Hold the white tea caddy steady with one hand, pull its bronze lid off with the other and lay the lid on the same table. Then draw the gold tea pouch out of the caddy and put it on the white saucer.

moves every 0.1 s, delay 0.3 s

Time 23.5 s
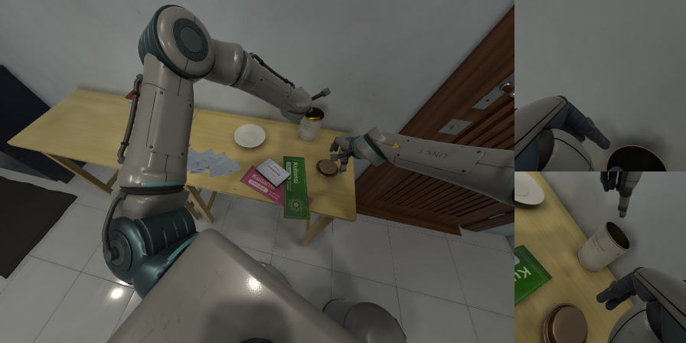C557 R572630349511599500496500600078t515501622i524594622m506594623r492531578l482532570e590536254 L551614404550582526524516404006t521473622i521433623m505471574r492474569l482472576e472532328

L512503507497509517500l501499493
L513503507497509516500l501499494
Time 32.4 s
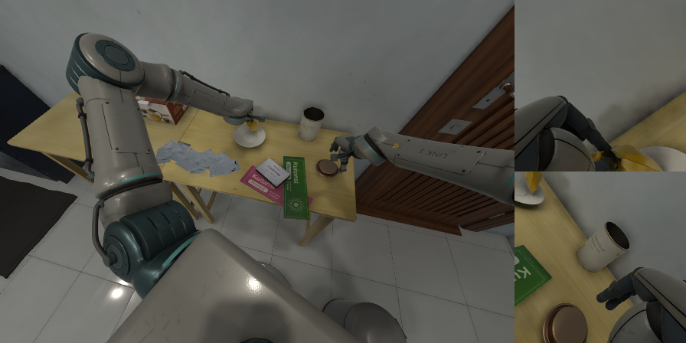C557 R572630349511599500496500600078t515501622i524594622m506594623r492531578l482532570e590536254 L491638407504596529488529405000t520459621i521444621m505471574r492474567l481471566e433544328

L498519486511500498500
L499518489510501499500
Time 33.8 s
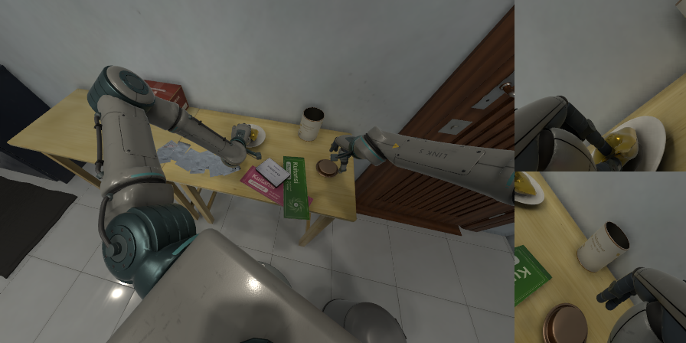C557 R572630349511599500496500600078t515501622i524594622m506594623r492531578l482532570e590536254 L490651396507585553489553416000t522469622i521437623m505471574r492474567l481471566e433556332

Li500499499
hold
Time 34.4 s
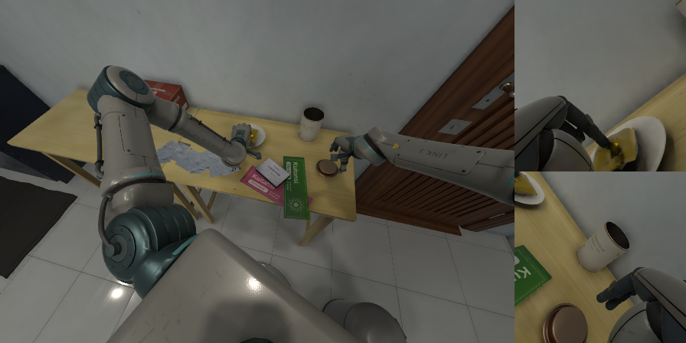C557 R572630349511599500496500600078t515501622i524594622m506594623r492531578l482532570e590536254 L490651396507585553489553416010t521475622i521431623m505471574r492474567l481471566e433556332

hold
L499490491
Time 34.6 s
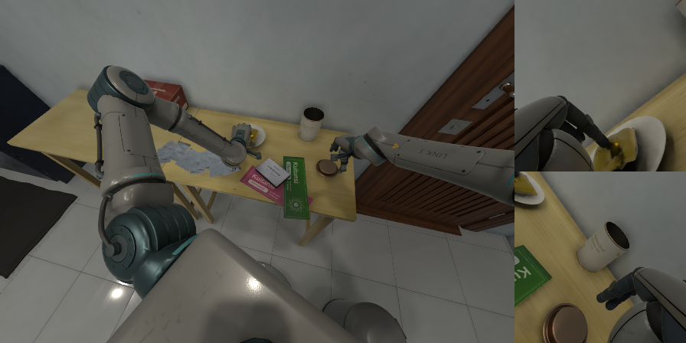C557 R572630349511599500496500600078t515501622i524594622m506594623r492531578l482532570e590536254 L490651396507585553489553416009t521475622i521431623m505471574r492474567l481471566e433556332

L497478482
L496465477e474483481
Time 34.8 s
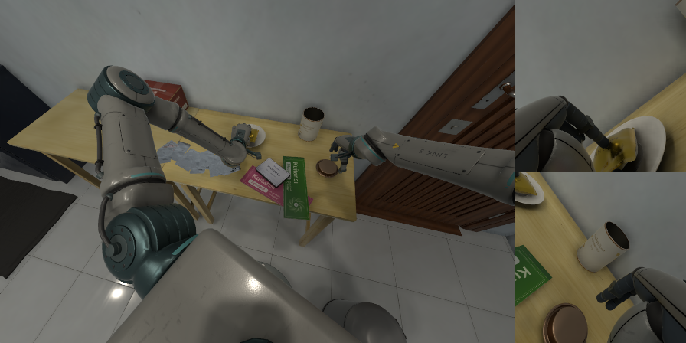C557 R572630349511599500496500600078t515501622i524594622m506594623r492531578l482532570e590536254 L490651396507585553489553416009t521475622i521431623m505471574r492474567l481471566e433556332

L496456477
L497453478
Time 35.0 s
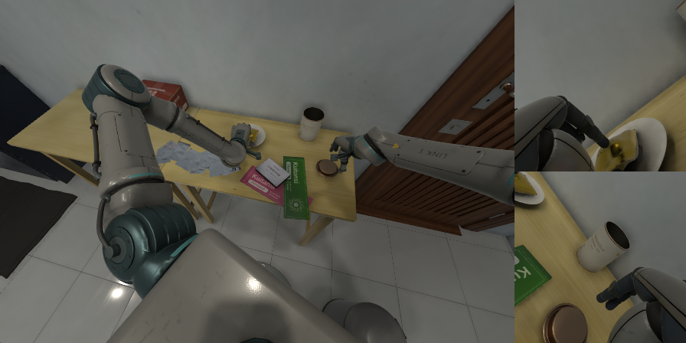C557 R572630348511599500496500600078t515501622i524594622m506594623r492531578l482532570e590536254 L489646393507585553489553416009t521475622i521431623m505471574r492474567l481471566e429553330

L497454480e496457475
L497463485e508455478
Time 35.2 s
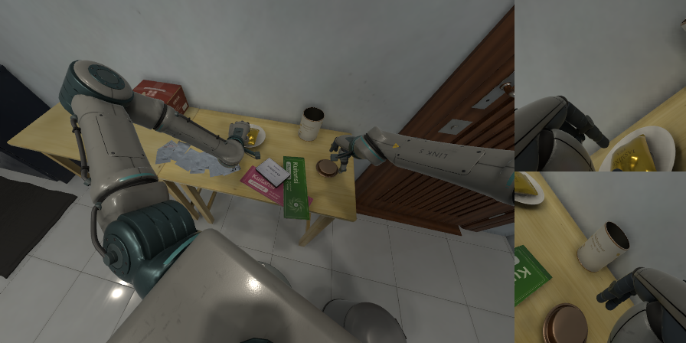C557 R572630349511599500496500600078t515501622i524594622m506594623r492531578l482532570e590536254 L489637388507585553489553416009t521475622i521431623m505471574r492474567l481471566e423548325

L497473490e513462482
L498486495
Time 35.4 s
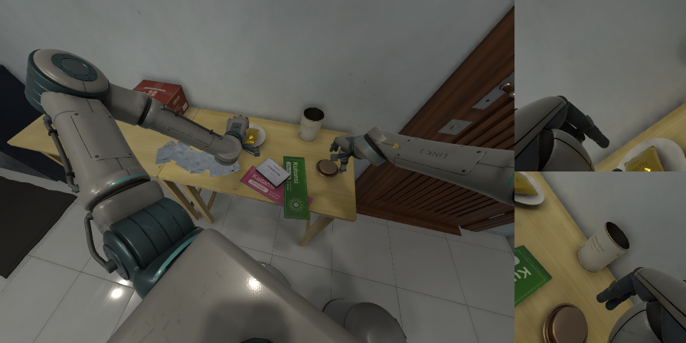C557 R572630349511599500496500600078t515501622i524594622m506594623r492531578l482532570e590536254 L488627383508585553489553416009t521475622i521431623m505471574r492474567l481471566e422539319

L499495499
hold
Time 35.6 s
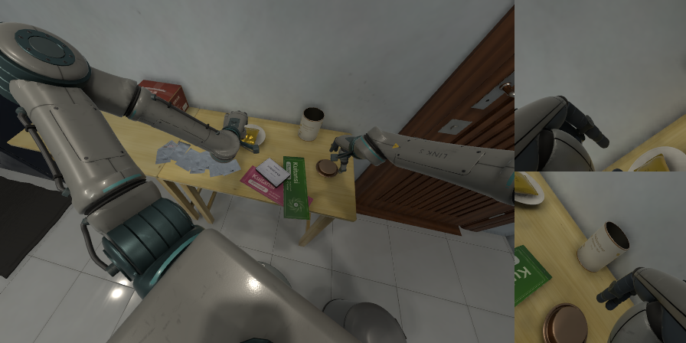C557 R572630349511599500496500600078t515501622i524594622m506594623r492531578l482532570e590536254 L488621381508585553489553416009t521475622i521431623m505471574r492474567l481471566e424531315

L500500500
hold
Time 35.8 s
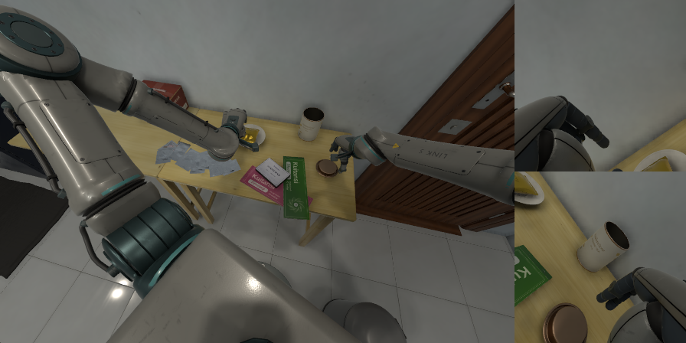C557 R572630349511599500496500600078t515501622i524594622m506594623r492531578l482532570e590536254 L487620380507585553489553416009t521475622i521431623m505471574r492474567l481471566e425529314

hold
hold
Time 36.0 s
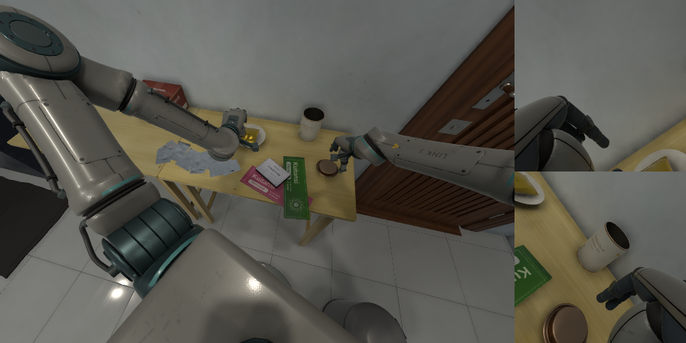C557 R572630349511599500496500600078t515501622i524594622m506594623r492531578l482532570e590536254 L488620380507585553489553416009t521475622i521431623m505471574r492474567l481471566e425529314

hold
hold
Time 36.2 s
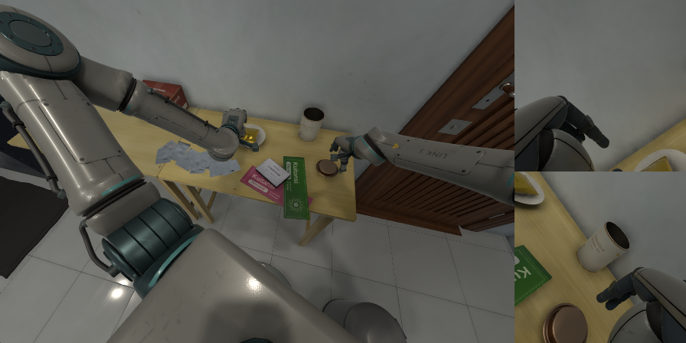C557 R572630349511599500496500600078t515501622i524594622m506594623r492531578l482532570e590536254 L488620380507585553489553416009t521475622i521431623m505471574r492474567l481471566e425529314

hold
hold
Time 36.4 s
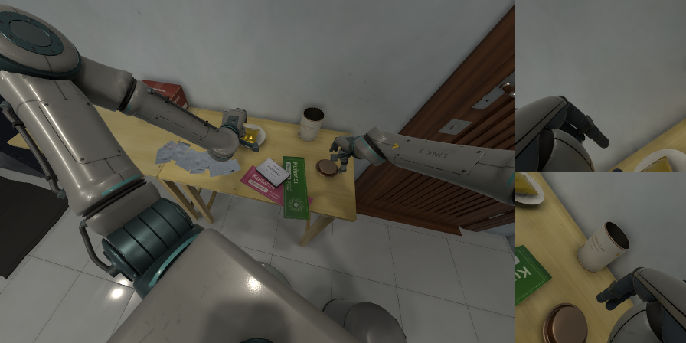C557 R572630349511599500496500600078t515501622i524594622m506594623r492531578l482532570e590536254 L488620380507585553489553416009t521475622i521431623m505471574r492474567l481471566e425529314

hold
hold
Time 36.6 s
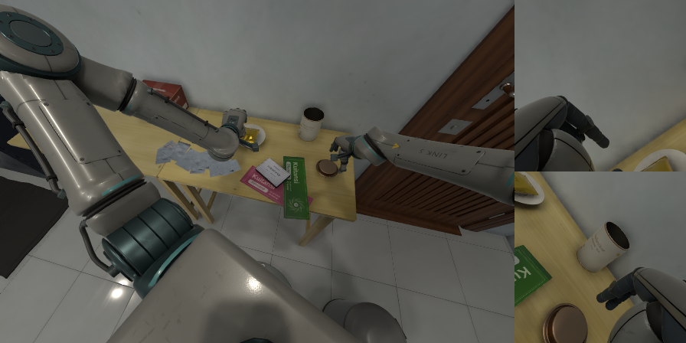C557 R572630349511599500496500600078t515501622i524594622m506594623r492531578l482532570e590536254 L488620380507585553489553416009t521475622i521431623m505471574r492474567l481471566e425529314

hold
hold
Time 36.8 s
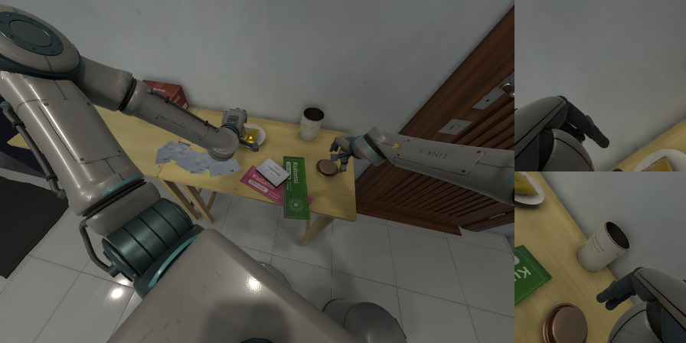C557 R572630349511599500496500600078t515501622i524594622m506594623r492531578l482532570e590536254 L488620380507585553489553416009t521475622i521431623m505471574r492474567l481471566e425529314

done
